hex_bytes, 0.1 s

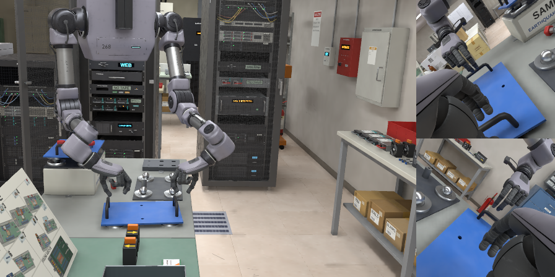R -305 577 1541, 20 98 5, 96 -20 21, 39, tips 15 19 124, 23 74 125, 5 74 125, -11 40 66, -27 38 59. L -71 577 1594, -19 98 -5, 96 20 21, 31, tips 15 -24 124, 22 -70 125, 5 -70 125, -11 -40 66, -27 -37 60. Base. Camera 668, 1 23 97, 100 -4 0

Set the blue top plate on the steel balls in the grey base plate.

80080080080080080095C800800800800800800800800800800800800800800800800800800800800800AE480080080080080080080080080080080080080080080083B7CD7C7
